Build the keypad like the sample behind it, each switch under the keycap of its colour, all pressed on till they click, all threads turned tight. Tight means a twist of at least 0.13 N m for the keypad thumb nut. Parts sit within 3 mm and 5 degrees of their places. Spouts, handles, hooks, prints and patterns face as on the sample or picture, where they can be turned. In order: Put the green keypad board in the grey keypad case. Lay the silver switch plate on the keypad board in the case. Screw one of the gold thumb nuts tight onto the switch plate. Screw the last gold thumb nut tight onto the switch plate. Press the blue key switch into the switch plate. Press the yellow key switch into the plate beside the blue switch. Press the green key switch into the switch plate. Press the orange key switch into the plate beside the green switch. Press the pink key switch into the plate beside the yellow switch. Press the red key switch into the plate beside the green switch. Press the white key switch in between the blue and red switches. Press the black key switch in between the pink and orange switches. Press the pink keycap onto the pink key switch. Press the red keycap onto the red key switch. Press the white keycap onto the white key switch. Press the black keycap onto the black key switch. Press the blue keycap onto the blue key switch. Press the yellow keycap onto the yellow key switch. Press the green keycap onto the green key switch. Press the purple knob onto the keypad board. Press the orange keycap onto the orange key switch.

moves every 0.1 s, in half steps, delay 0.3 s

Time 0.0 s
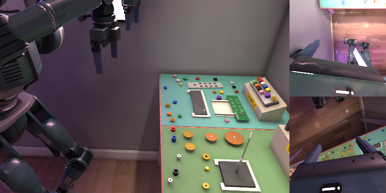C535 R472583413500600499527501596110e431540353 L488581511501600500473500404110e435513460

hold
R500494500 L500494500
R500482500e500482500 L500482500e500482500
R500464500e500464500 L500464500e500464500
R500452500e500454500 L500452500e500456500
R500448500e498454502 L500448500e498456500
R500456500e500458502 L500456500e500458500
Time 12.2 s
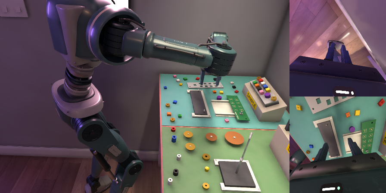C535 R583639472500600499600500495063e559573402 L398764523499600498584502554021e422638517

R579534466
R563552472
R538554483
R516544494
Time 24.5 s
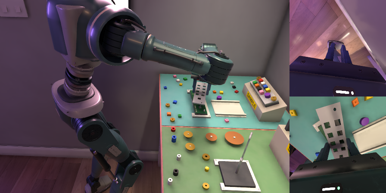C535 R571651471500600499596500474054e557579400 L398764523499600498584502554021e422638517

R498502494500492500500
hold
R500498502
hold
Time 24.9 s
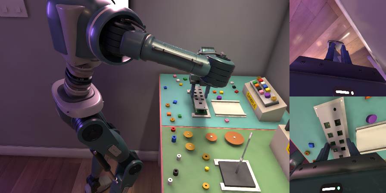C535 R568652466500600499600500495054e556578395 L398764523499600498584502554021e422638517

R500502500
R500504500
R500504500
R500504500
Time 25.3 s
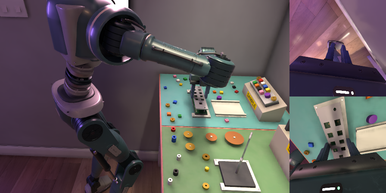C535 R568652466500600499600500496054e556578395 L398764523499600498584502554021e422638517

R500506500
R500506500
R500504500
hold
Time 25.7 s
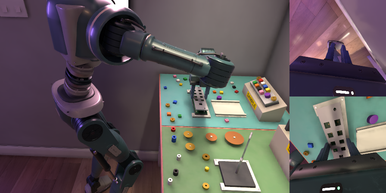C535 R568653466500600499600500496054e556579395 L398764523499600498584502554021e422638517

hold
hold
R500508500
R500518500
R500516500
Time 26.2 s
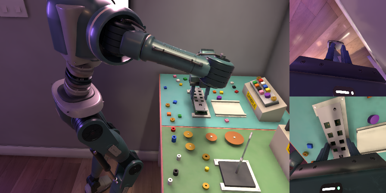C535 R569654466500600499600500496054e556579395 L398764523499600498584502554021e422638517

R500508500
hold
hold
hold
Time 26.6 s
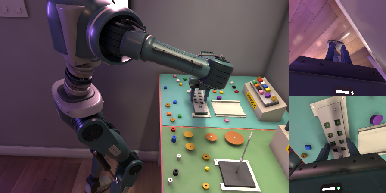C535 R569657466500600499600500496054e556580396 L398764523499600498584502554021e422638517

hold
R500500500500500500510
R500500500500500500508
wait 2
R498492500
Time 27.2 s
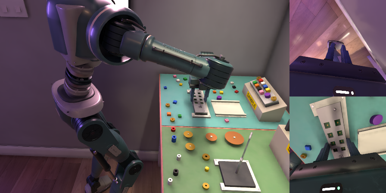C535 R569657466500600499600500496057e556580396 L398764523499600498584502554021e422638517

R496474500
R482464497500492500470
R462468493500478500500
R446478490500468500500
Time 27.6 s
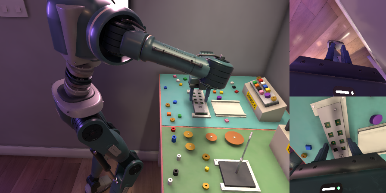C535 R568656466500600499600500496062e556580396 L398764523499600498584502554021e422638517

R440488490500464500500
R436494488500464500500
R436498490500466502500
R436500490500466502500
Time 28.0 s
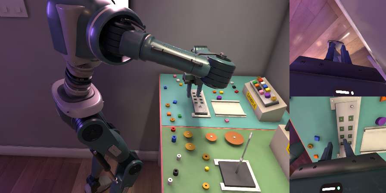C535 R559650464500600499599500513032e556577392 L398764523499600498584502554021e422638517

R436502488500468500500
R436506488500476500500e500500500
R438512490500488500500
R448518494
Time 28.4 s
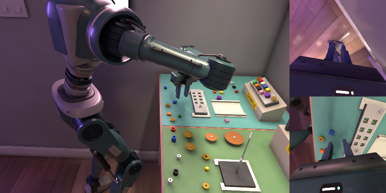C535 R545649462500600499592500539032e555578390 L398764523499600498584502554021e422638517

R462526493
R480522497
R492510498
hold
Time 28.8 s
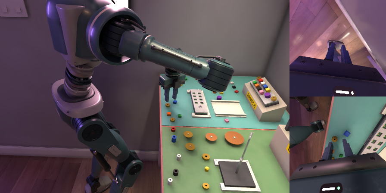C535 R533652460501600499589500546032e555579390 L398764523499600498584502554021e422638517

hold
hold
R502514500
R500526500
R498526500
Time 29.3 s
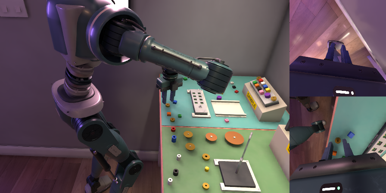C535 R531655459500600499589500546032e554581391 L398764523499600498584502554021e422638517

R500518500
R502512500
hold
hold
